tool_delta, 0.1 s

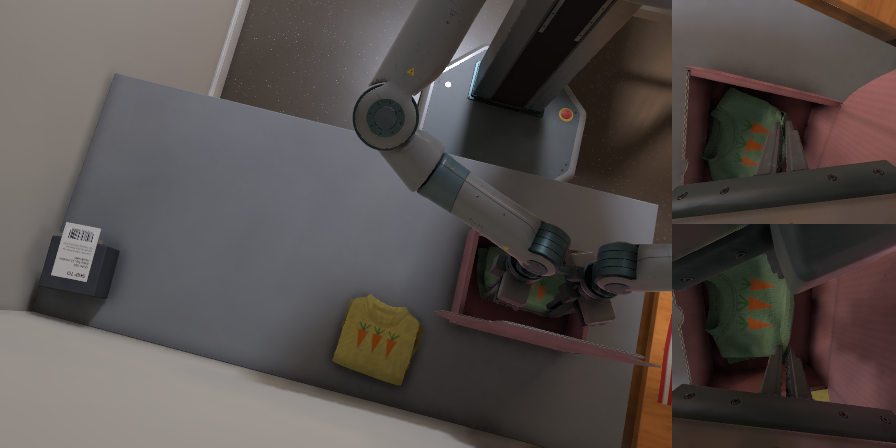R 325 1174 73, -6 97 -22, -37 -23 -90, 7. L 450 1173 41, -5 97 -23, 14 -22 -97, 7. Base. Camera 1245, 0 98 18, 100 0 0

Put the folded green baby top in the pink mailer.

R501509515493501500499 L496509515494497505501 B500500500
